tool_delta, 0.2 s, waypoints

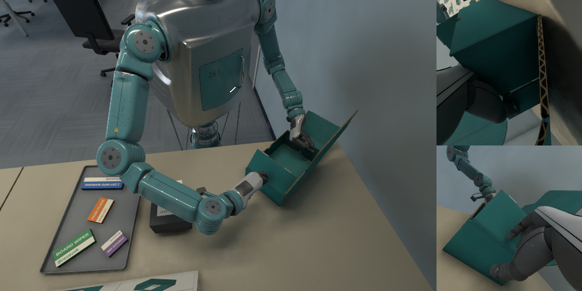R 126 588 303, 44 83 34, 65 -56 51, 34, tips 15 12 124, 15 80 125, 6 43 74. L 362 621 472, 68 35 -64, 68 1 73, 0, tips 15 -40 124, 17 -50 125, 7 -45 63. Base. Camera 1464, 0 78 62, 100 0 0

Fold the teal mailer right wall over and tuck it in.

R503523516498501499499t500501500i500502500m500500499 L505501503499499501501t506465480i507532479m500500501 B500500500
